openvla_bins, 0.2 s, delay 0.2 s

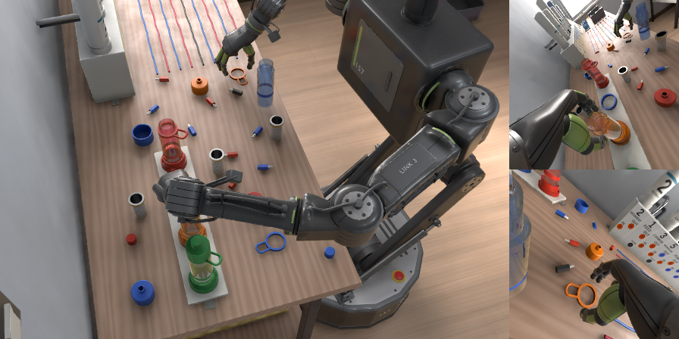R -53 -308 1566, 0 59 81, -96 21 -16, 60, tips 15 9 124, 24 84 125, 6 85 125, -10 40 66, -21 39 59. L -149 77 1130, 2 57 82, 44 74 -52, 47, tips 15 -15 124, 23 -78 125, 6 -77 125, -10 -41 61, -21 -39 56. Base. Camera 1120, 0 -58 -81

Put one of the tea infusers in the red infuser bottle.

128 128 128 128 128 128 161 128 128 128 128 128 128 128 128 128 128 128 128 128 128 128 130 116 119 128 128 128 123 128 128 128 128 128 128 128 128 128 128 128 129 128 128 128 128 128 128
